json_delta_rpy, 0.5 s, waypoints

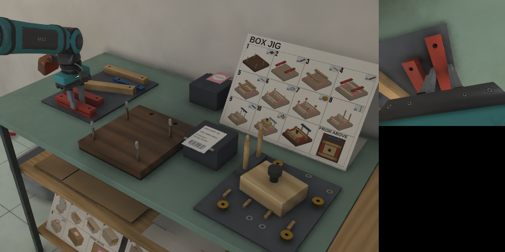R 655 159 37, 0 0 -100, -99 15 0, 29. Base. Camera -252 -759 730, 74 40 -54, 47 -88 -1

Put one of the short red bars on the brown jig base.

{"arm": {"position": {"x": -19.0, "y": -43.1, "z": 65.5}, "rotation": {"roll": 0.0, "pitch": 0.0, "yaw": -20.1}, "grip": 0.00}, "base": {"forward": 0.4, "left": -0.2, "turn_left": 0.0}}
